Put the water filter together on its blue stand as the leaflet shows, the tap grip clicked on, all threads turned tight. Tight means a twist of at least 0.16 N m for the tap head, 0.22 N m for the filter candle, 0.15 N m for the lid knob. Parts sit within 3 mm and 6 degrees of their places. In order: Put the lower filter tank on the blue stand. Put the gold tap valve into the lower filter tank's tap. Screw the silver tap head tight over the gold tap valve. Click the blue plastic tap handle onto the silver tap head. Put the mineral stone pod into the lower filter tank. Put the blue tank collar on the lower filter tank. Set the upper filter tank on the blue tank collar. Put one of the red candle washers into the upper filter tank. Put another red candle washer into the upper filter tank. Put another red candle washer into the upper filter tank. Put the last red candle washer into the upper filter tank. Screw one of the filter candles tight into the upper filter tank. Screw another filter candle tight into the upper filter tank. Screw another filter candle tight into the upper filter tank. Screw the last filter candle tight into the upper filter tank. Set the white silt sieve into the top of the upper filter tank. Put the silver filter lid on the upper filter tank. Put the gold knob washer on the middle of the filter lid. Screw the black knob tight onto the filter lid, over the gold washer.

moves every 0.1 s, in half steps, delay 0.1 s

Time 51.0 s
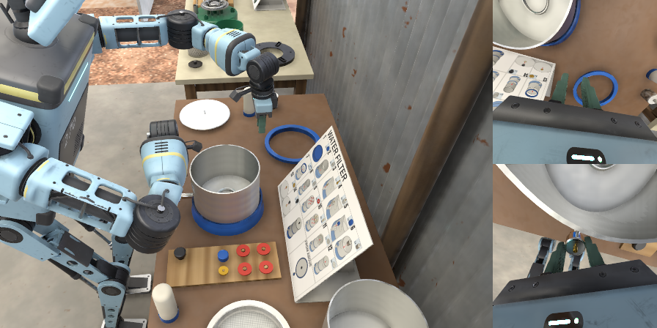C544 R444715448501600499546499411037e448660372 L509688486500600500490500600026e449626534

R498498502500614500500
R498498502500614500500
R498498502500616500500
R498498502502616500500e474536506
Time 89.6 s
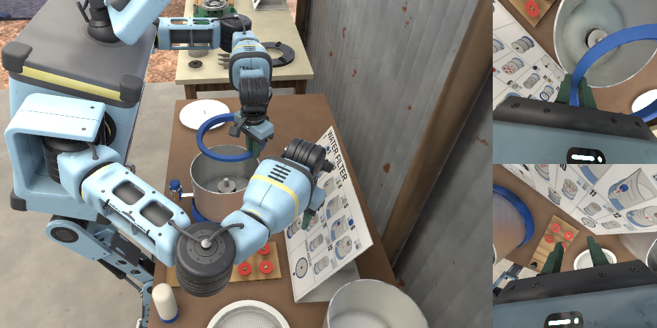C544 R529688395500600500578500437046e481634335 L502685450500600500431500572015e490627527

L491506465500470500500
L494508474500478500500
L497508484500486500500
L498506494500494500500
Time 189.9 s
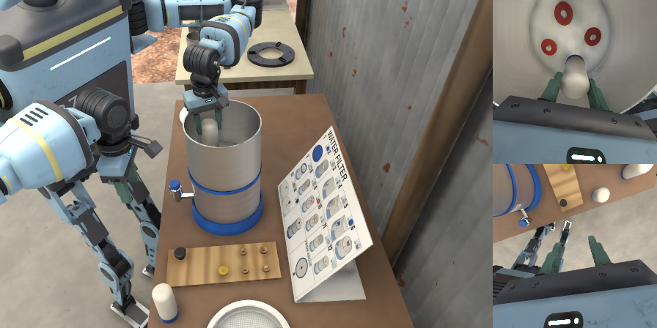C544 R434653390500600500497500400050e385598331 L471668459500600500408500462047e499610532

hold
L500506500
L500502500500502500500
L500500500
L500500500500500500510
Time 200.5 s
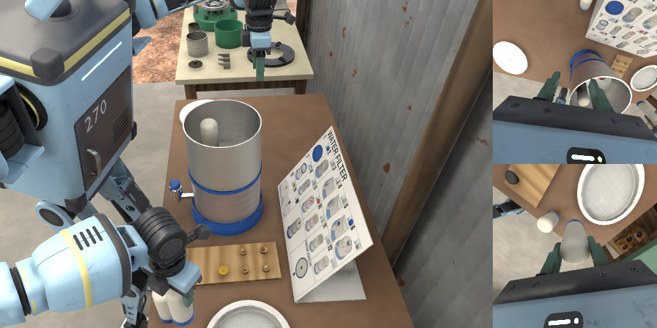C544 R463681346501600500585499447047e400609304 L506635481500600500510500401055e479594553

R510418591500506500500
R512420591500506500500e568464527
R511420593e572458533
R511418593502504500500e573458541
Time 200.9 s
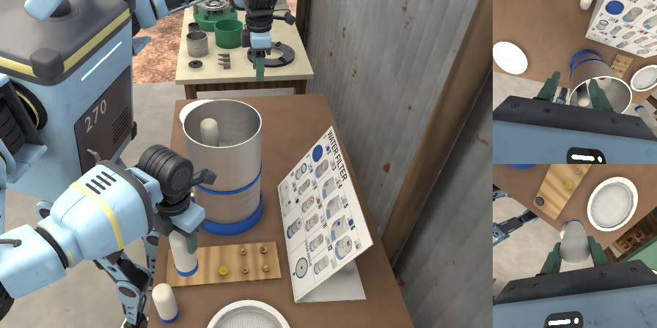C544 R465663366500600499582500443047e414603309 L506635481500600500510500401055e479594553

R511420593502506500500e574456549
R512418591500506500500
R510418591
R511420593500504500500
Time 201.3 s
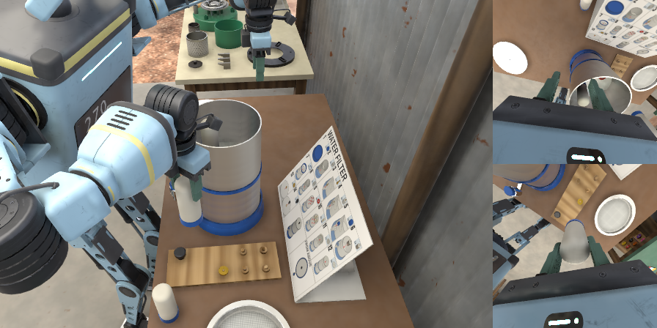C544 R467648384500600500581500441047e430594319 L506635481500600500510500401055e480594553

R511420593500506500500
R513424593500506500500e550444579
R513438601502504500500e546448585
R512456611502504500500
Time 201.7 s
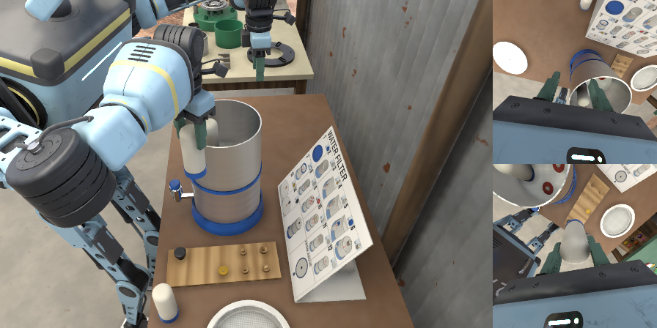C544 R470628407500600499578500437047e443582336 L506635481500600500510500401055e479594553

R512480617500506500500
R514502617500506498500
R510542591500506498500
R506576560
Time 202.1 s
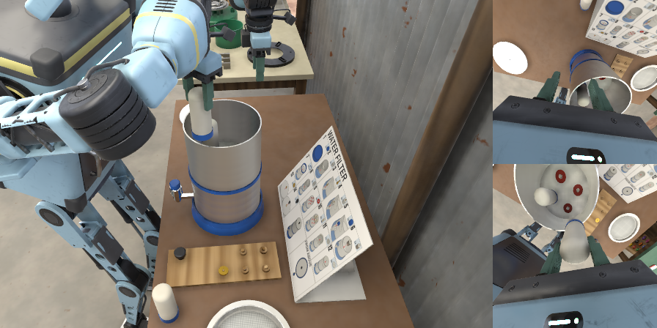C544 R472623432500600500576500435047e453576358 L506635481500600500510500401055e479594553

R504590528
R500590506502500500500
R500578498
R500562498
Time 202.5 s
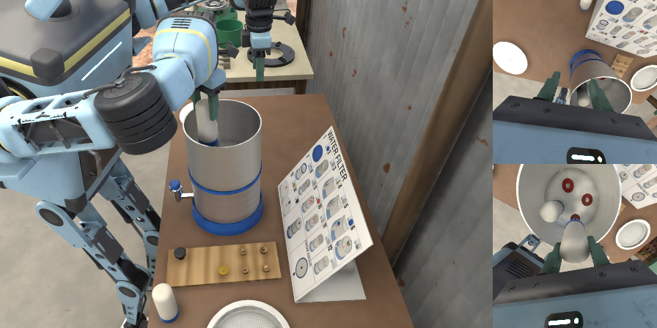C544 R473641441500600500574499433047e458584365 L506635481500600500510500401055e479594553

R500544500
R498528500
R498514498
hold
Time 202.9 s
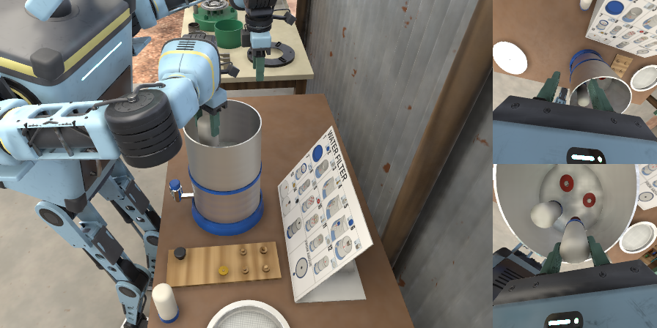C544 R474651441500600500574500433047e460590365 L506635481500600500510500401055e479594553

hold
hold
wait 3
R502520500e502504502
R502542500e504516502
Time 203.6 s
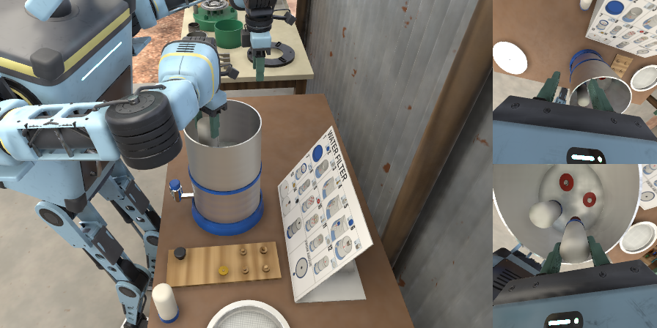C544 R473652440501600500574500433047e460590365 L506635481500600500510500401055e479594553

R500550500e504524502
R500542500
R500532498
R500522500
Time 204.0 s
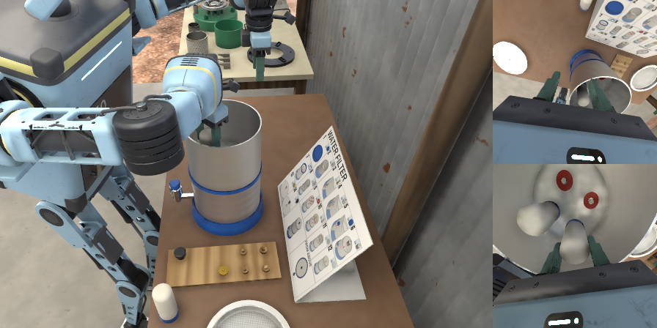C544 R474662440501600500574499433047e460594366 L506635481500600499510499401055e479594553

R500514500
R500512500
R500510500
R500508500
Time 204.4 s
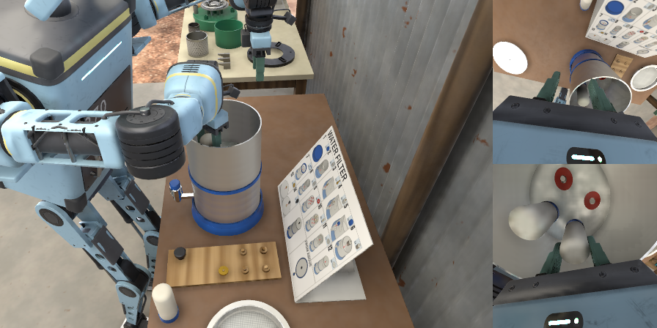C544 R474666440500600500574500433047e461597366 L506635481500600500510500401055e479594553

hold
hold
R498502500500542502500
R498502500500584502500
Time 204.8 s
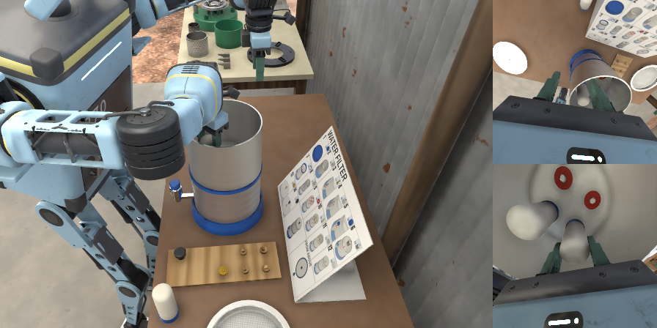C544 R474667440501600500572499430047e461597366 L506635481500600500510500401055e479594553

R498502500500600502500
R500502500500600502500
R500502500500600502500e500492502
R500502500500600502500
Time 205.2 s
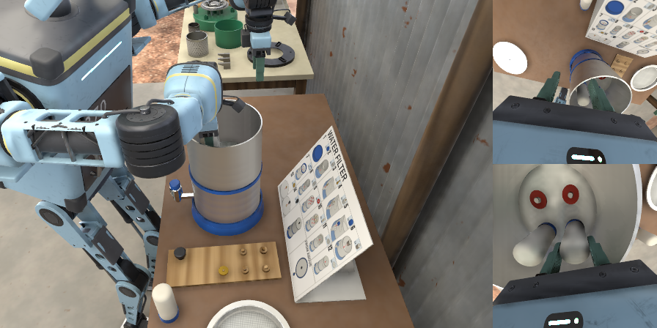C544 R474667440501600500506500400047e461596366 L506635481500600500510500401055e479594553

R500502500500600502500
R500502500500600502500
R500502498500600502500
R500502498500600502500e498490500
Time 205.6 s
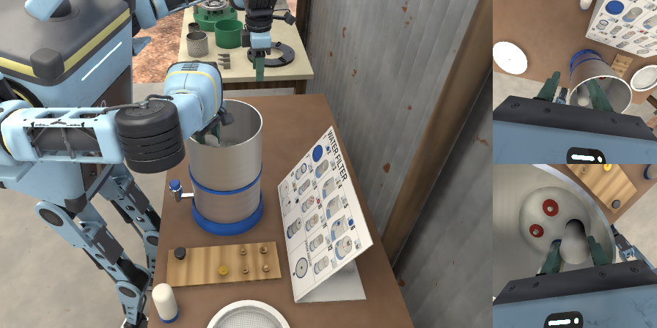C544 R474667440501600499436500423047e461595367 L506635481500600500510500401055e479594553

R500502498502600502500
R500502498502592502500
R500502500502558502500
R500502500502522502500
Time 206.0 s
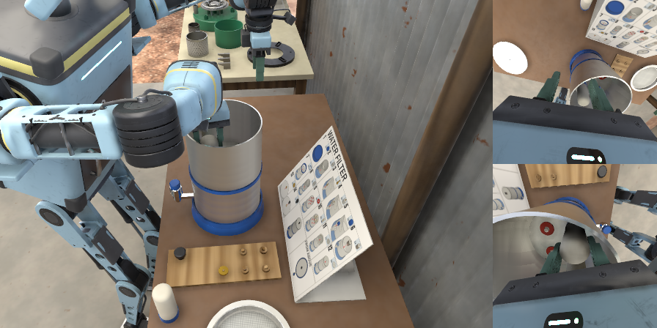C544 R474667440501600499402501481047e461592367 L506635481500600500510500401055e479594553

hold
hold
R500502498502498502510
R500502498502498502507
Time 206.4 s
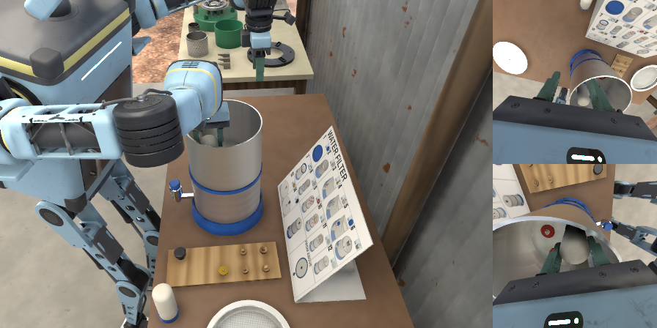C544 R474667440501600499401501486048e461592368 L506635481500600500510500401055e479594553

hold
hold
R500500502500492500500
R500500502500454500500
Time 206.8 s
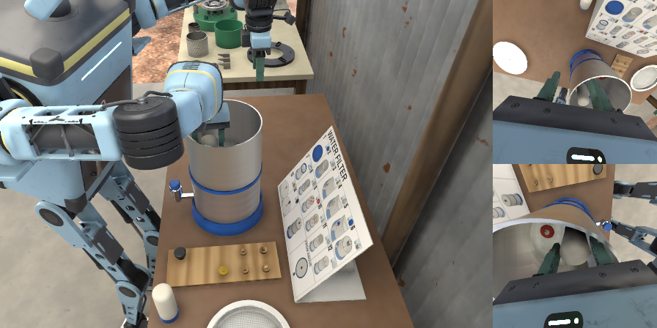C544 R474667440500600500401500485054e460593367 L506635481500600500510500401055e479594553

R500500500500410500500
R500498500502390500500
R500498500502388500500e500504498
R500500500500388500500
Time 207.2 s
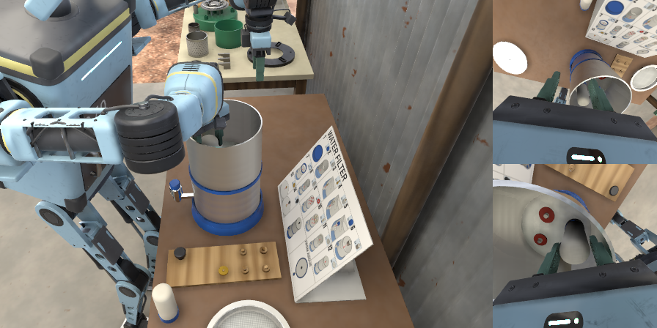C544 R474667440500600500424500435054e461595367 L506635481500600500510500401055e479594553

R500500500500386498500
R500500500502386498500
R500500500502388500500
R500500500500388500500
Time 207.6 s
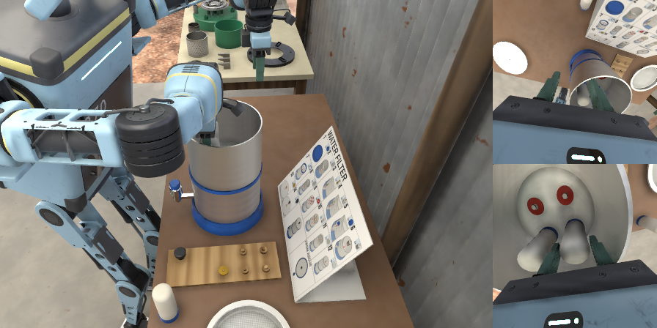C544 R474667440501600500509500400054e461596366 L506635481500600500510500401055e479594553

R500500500500386500500
R500500500500386498500e500500500
R500500500502386498500
R500498500500386500500
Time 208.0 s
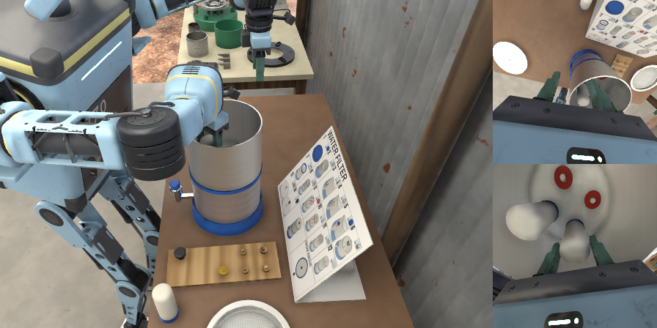C544 R474667440501600500581499441054e461598366 L506635481500600500510500401055e479594553

R500500498500386500500
R500500500500388500500
R500500500500388500500
R500500500502386500500
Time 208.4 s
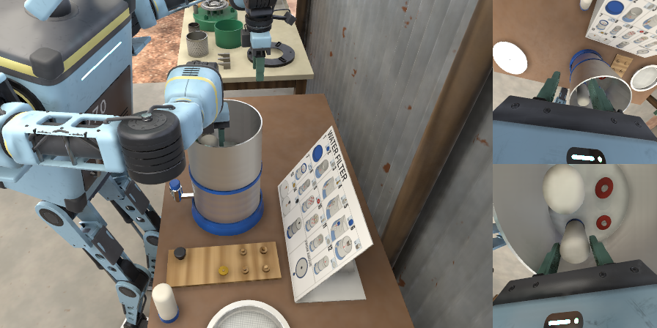C544 R474667440500600499597500523054e461599365 L506635481500600500510500401055e479594553

R500500500502386500500e500500498
R500500500500386500500
R500498500500386498500
R500500500500388500500
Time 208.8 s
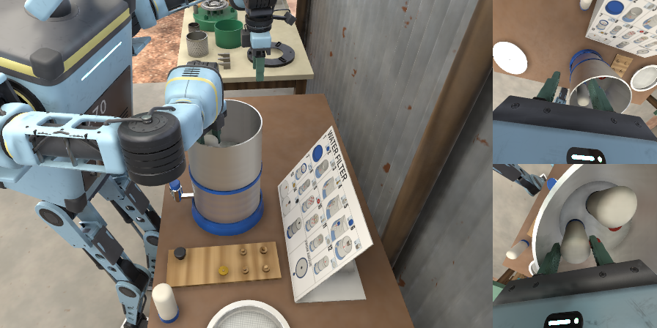C544 R474667440500600500546500589054e461600365 L506635481500600500510500401055e479594553

R500500500500388500500
R500500500500386500500
R500500500500386500500e500498500
R500500500502388500500
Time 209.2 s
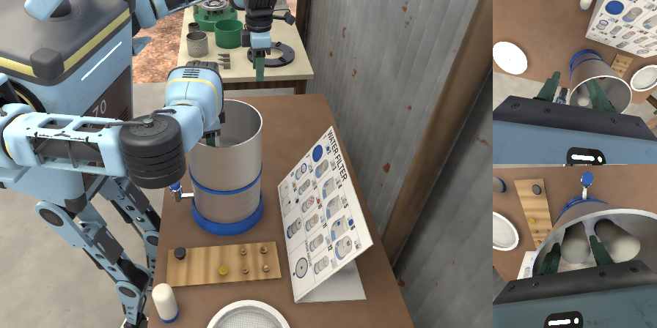C544 R474667440500600500464501593054e461601365 L506635481500600500510500401055e479594553

R500498500502388500500
R500500500500388498500
R500500500500420498500
R498500500500466500460
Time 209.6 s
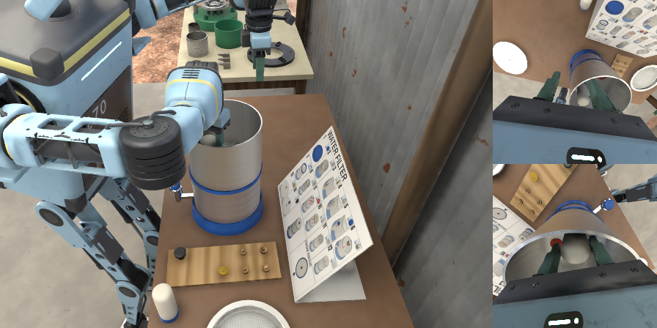C544 R474667440501600500407501537054e461601365 L506635481500600500510500401055e479594553

R500500500500492500460
R500500500500500500490
R500500500500502500490
R500500500500502500490
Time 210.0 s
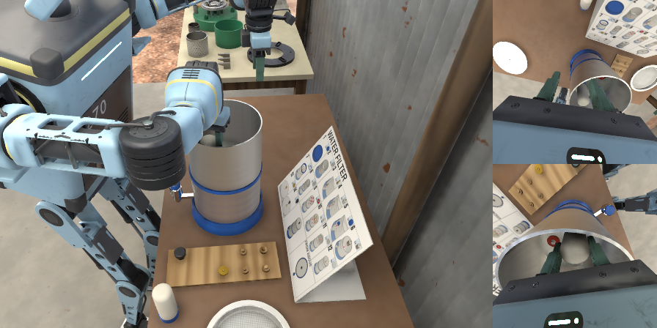C544 R474666440501600500405501530047e461602365 L506635481500600500510500401055e479594553

R500500500500534500500
R500500500500582502500
R500500500500608502500e500492502
R500500500500614502500
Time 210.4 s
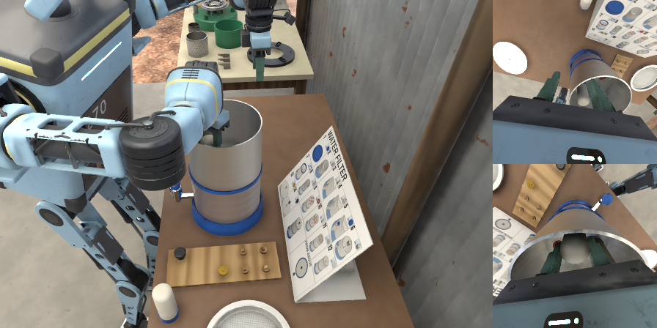C544 R474666440501600500424501565047e461602365 L506635481500600500510500401055e479594553

R500500500500614502500
R500500500500616502500
R500500500500616502500
R500500500500616502500
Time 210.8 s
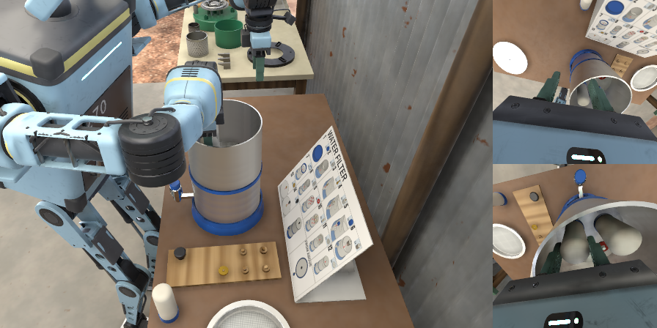C544 R474666440501600500490500599047e461600365 L506635481500600500510500401055e479594553

R500500498500616502500e500492500
R500500498500616502500
R500500498500616502500
R500500498502614502500
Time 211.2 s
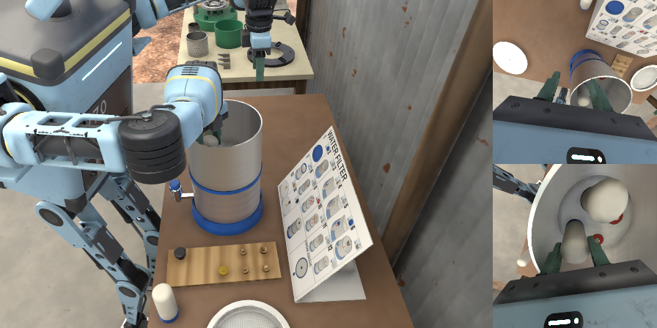C544 R474667440501600499577499564047e461599366 L506635481500600500510500401055e480595553

R500500498502614502500
R500500500502616502500e498492500
R500500500502616502500
R498500500502616502500
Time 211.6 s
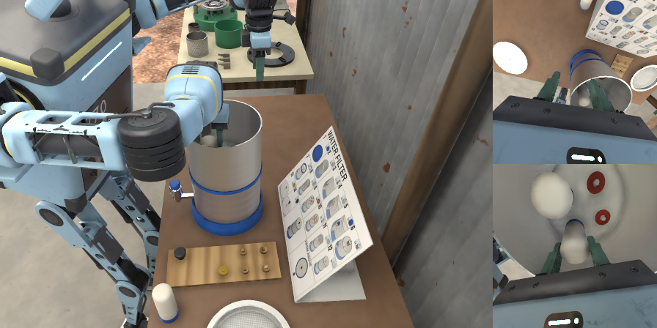C544 R474667440501600499600499494047e461598366 L506635481500600500510500401055e479594553

R498500500502616502500
R498500500502616502500
R498500500502616502500
R498500500502616500500e500490500
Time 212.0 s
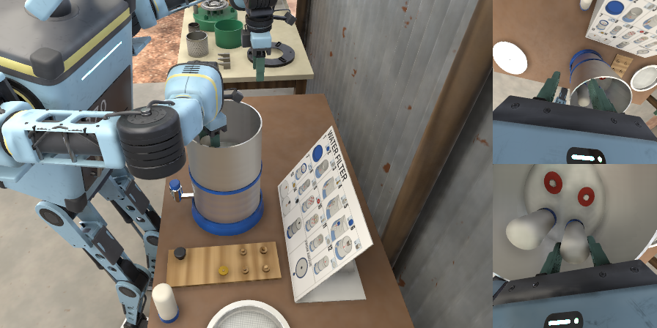C544 R474667440501600499550499414047e461597366 L506635481500600500510500401055e479594553

R498500502502614500500
R498500502502616500500
R498500502502616500500
R498500502502616500500
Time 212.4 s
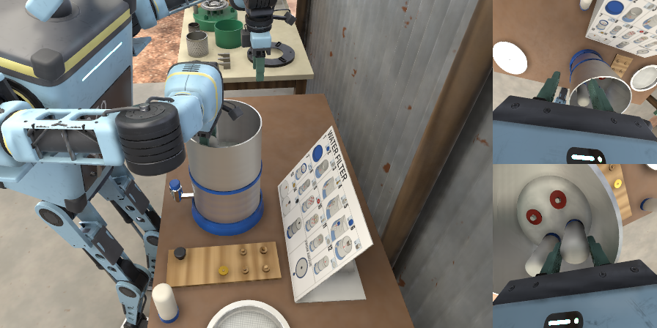C544 R474667440500600499466499406047e461595366 L506635481500600500510500401055e480595553

R498500502500616500500e498486502
R500500502500614500500
R500500500500580500500
R500500500500534500500
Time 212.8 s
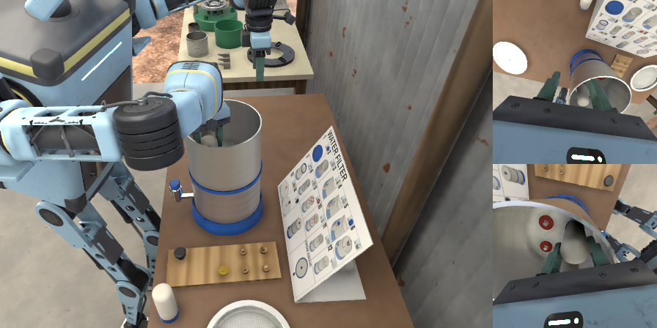C544 R474667440500600500408500462047e461593367 L506635481500600500510500401055e479594553

hold
hold
R500500502500500500510
R500500502500500500507
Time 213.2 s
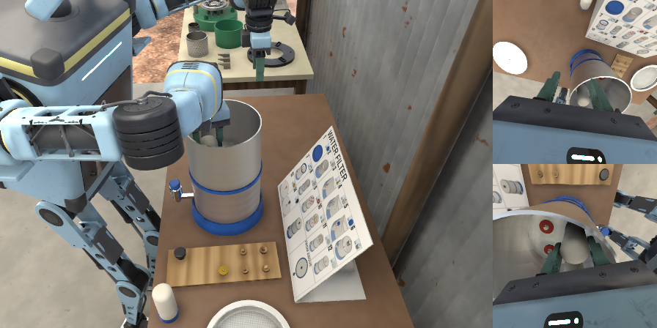C544 R474667440500600500405500468047e461593367 L506635481500600500510500401055e479594553

hold
hold
R500500500500486500500
R500500500500442500500
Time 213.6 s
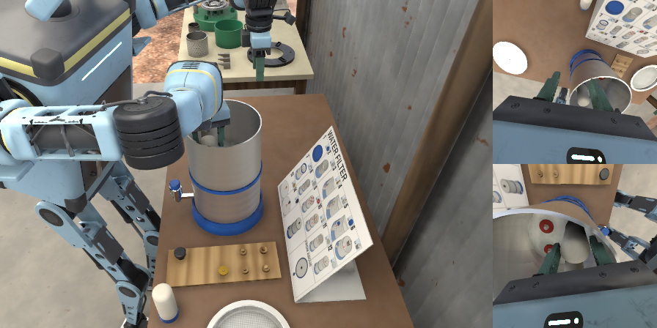C544 R474667440500600500405500468054e461593367 L506635481500600500510500401055e479594553

R500500500500402500500
R502500498502388500500
R502500498502386500500
R500502500500384498500e500504500
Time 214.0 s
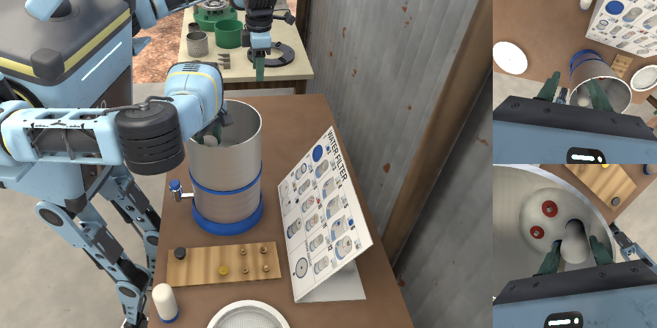C544 R474667440500600500449500414054e461595366 L506635481500600500510500401055e479594553

R500500500500384498500
R500500500500384500500
R500500500500384500500
R500500500502384500500
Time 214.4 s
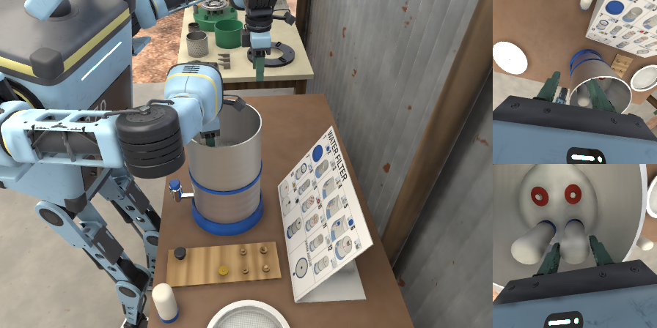C544 R474667440500600499534499406054e461596366 L506635481500600500510500401055e479594553

R500500500502384500500e500502498
R500500500500386500500
R500500502500384498500
R500500500502384500500
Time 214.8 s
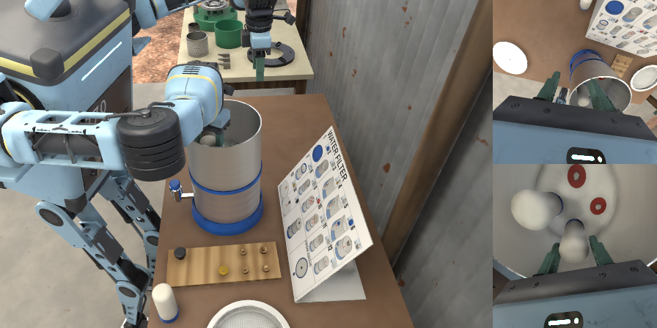C544 R474667440500600500590500455054e461598366 L506635481500600500510500401055e479594553

R500500498502384500500
R500500500500384500500
R498500500500384500500
R500500502500384500500e500498500
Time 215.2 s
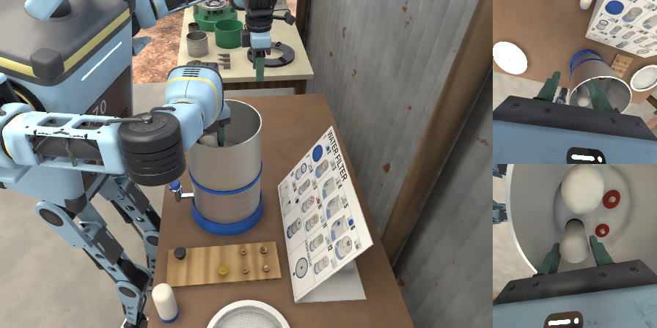C544 R474667440500600500587500550054e461600365 L506635481500600500510500401055e479594553

R500500500502384498500
R500500500502384498500
R500502500500384500500
R500500500500384500500
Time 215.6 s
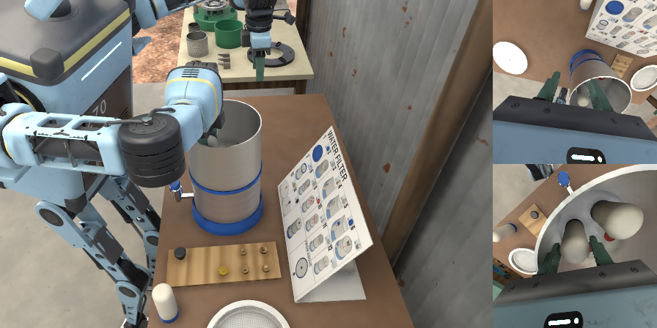C544 R474667440501600500517500598054e461600365 L506635481500600500510500401055e479594553

R500500500500384500500
R500500500500384500500
R500500500500384500500e500496502
R500500500500384498500
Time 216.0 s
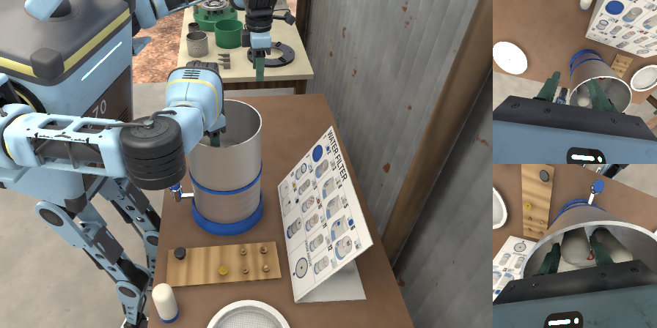C544 R474667440500600500436500577054e461602365 L506635481500600500510500401055e479594553

R500500500502398498500
R500500500500442500500
R500500500500482500460
R500500500500498500460
